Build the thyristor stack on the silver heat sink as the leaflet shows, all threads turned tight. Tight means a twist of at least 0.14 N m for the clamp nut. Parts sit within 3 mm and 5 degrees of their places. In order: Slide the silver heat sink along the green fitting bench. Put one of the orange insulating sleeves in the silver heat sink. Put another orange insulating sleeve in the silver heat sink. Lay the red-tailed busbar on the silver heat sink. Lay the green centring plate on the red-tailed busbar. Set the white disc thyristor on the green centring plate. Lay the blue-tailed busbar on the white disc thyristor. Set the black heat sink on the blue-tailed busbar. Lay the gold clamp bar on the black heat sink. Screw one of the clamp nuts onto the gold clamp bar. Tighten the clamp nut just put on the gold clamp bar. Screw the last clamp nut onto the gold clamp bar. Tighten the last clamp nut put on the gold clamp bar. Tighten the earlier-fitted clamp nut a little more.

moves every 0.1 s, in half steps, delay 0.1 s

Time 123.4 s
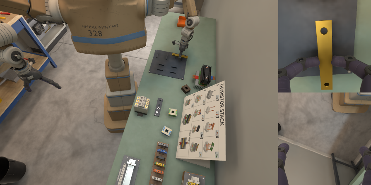C559 R379657351500600500599500510126t500426646i500574647e348555385 L587721467500600500535500594016t500518630i500485630e574605497

L526436451500544500500
L532434440500554500500
L538432432499560501500
L541436429499564501500e536470456
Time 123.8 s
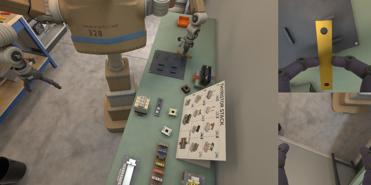C559 R379658351500600500599500510126t500426646i500574647e348555385 L592710458500600500560499580016t500518630i500485630e580598492

L542436425500568500500e534480455
L541442424500568500500
L543448422499568499500
L543460422499570499500
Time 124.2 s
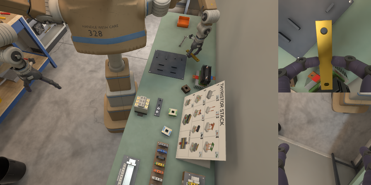C559 R379658351500600500599500510126t500426646i500574647e348555385 L602696440500600500593500538016t500518630i500485630e590592479

L544470424500570500500
L539484431500564500500
L533494439500556500500
L524504453499542499500
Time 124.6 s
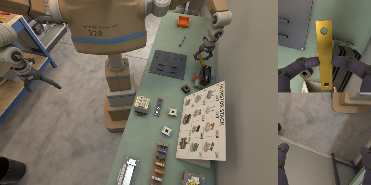C559 R379658351500600500599500510126t500426646i500574647e348555386 L611691425499600500600501491016t500518630i500485630e596593466

L518508467499530499500
L511508482499520499500
L505504493i500514492
L500502500
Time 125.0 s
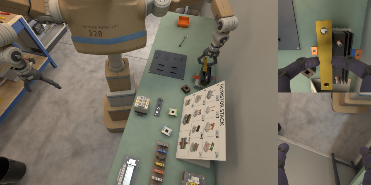C559 R379658351500600500599500510126t500426646i500574647e348555386 L614694418499600500596501471016t500518630i500485630e598595461

L499498501
hold
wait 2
L497496503500502500500
hold
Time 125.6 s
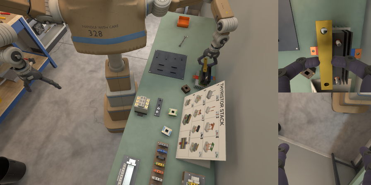C559 R379658351500600500599500510126t500426646i500574647e348555386 L615694418500600500596500471016t500518630i500485630e598595461

L496494501
hold
hold
hold
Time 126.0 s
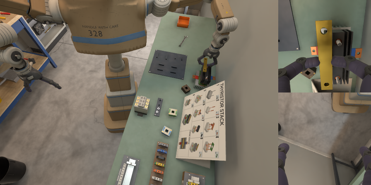C559 R379658351500600500599500510126t500426646i500574647e348555386 L614694418500600500595500470016t500518630i500485630e598595461

L500498497
L505498490
L508500479
L512500469
L514502468500498497500
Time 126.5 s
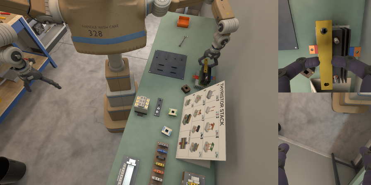C559 R379658351500600500599500510126t500426646i500574647e348555386 L616695415499600500595501470016t500518630i500485630e599597457

L514506471
L509508481
L503508489
L499508499
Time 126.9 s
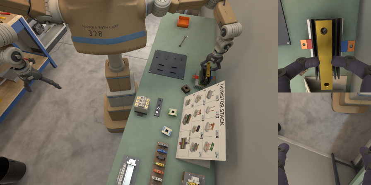C559 R379658351500600500599500510126t500426646i500574647e348555386 L619696410500600500596500471016t500518630i500485630e600599452

L499510501
L497510503
L497510503
L499510501
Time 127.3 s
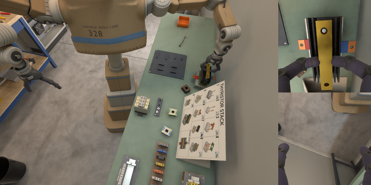C559 R379658351500600500599500510126t500426646i500574647e348555386 L619700409500600500596500471016t500518630i500485630e601600451

L499508501
L497506503
L497502503
hold
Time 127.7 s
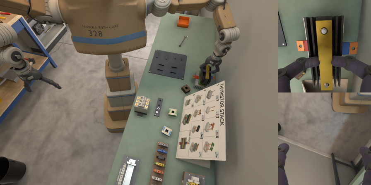C559 R379658351500600500599500510126t500426646i500574647e348555386 L619702409500600500596500471016t500518630i500485630e601600450

hold
hold
Lt500496498i500507496
Lt500499500i500501500
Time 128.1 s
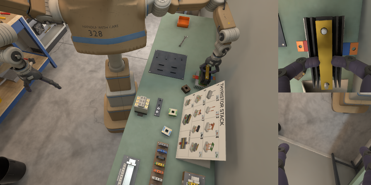C559 R379658351500600500599500510126t500426646i500574647e348555386 L619702409501600500596500471016t500518630i500485630e601600450

Lt500502500i500498500
Lt500504500i500496500
Lt500509501i500490500
Lt500508500i500490500
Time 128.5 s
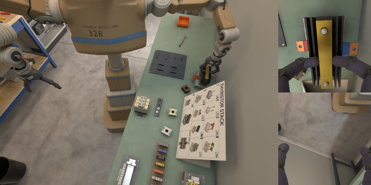C559 R379658351500600500599500510126t500426646i500574647e348555386 L619702409501600500596499471023t500522630i500482631e601600450

Lt500503500i500494500
hold
hold
Lt500499500
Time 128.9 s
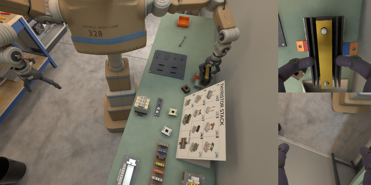C559 R379658351500600500599500510126t500426646i500574647e348555386 L619702409501600500596499471035t500527630i500475631e601600450

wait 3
L497492503
L497486503
L499478501
L499470501t500495500i500505500
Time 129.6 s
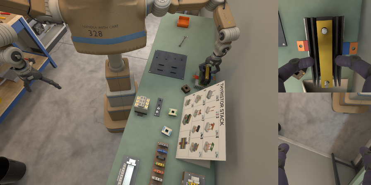C559 R379658351500600500599500510126t500426646i500574647e348555386 L619701409501600500596499471035t500526630i500475631e601600450

L494460500
L489456497500502500500i500505500
L478458491500504500500t500497500i500503500
L464464484501508501500t500502499i500502499
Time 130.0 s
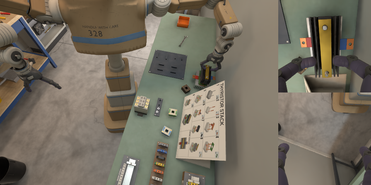C559 R379658351500600500599500510126t500426646i500574647e348555386 L618693408501600500595499470025t500521630i500480631e600598453

L447472475501512501500t500498498i500506497
L435482468500514500500t500500499i500503499
L419492460500516500500t500496498i500507497
L408500454500518500500t500499501i500497502
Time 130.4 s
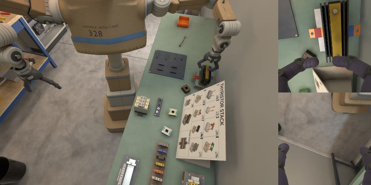C559 R379658351500600500599500510126t500426646i500574647e348555386 L608689403501600500593499463020t500520629i500484629e600598452

L404506450500520503500
L403508448500522503500
L404508447500522500500
L406508445500522500500e493526411
